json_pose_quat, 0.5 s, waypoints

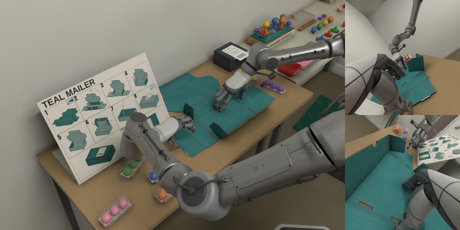R 618 -59 14, 13 2 -99, 13 99 3, 104, tips 8 -13 132, 23 111 135, 5 111 134, -11 113 131. L 581 242 47, 1 -59 -81, 1 81 -59, 61, tips 12 -12 134, 25 -89 136, 6 -90 135, -11 -91 131. Base. Camera -4 819 916, 55 -49 -68, -66 -75 0
{"right": {"position": [0.618, -0.059, 0.014], "rotation": [0.062, 0.065, 0.996, 0.012], "gripper": 0.104, "thumb": [0.008, -0.013, 0.132], "index": [0.023, 0.111, 0.135], "middle": [0.005, 0.111, 0.134], "ring": [-0.011, 0.113, 0.131]}, "left": {"position": [0.581, 0.242, 0.047], "rotation": [0.004, 0.003, 0.951, -0.309], "gripper": 0.061, "thumb": [0.012, -0.012, 0.134], "index": [0.025, -0.089, 0.136], "middle": [0.006, -0.090, 0.135], "ring": [-0.011, -0.091, 0.131]}, "base": [0.000, 0.000, 0.000]}

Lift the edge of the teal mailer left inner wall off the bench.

{"right": {"position": [0.614, -0.061, -0.002], "rotation": [0.053, 0.061, 0.997, 0.005], "thumb": [0.008, -0.009, 0.133], "index": [0.025, 0.111, 0.135], "middle": [0.007, 0.111, 0.135]}, "left": {"position": [0.582, 0.240, 0.036], "rotation": [0.003, 0.003, 0.951, -0.308], "index": [0.025, -0.090, 0.135], "ring": [-0.011, -0.090, 0.131]}}
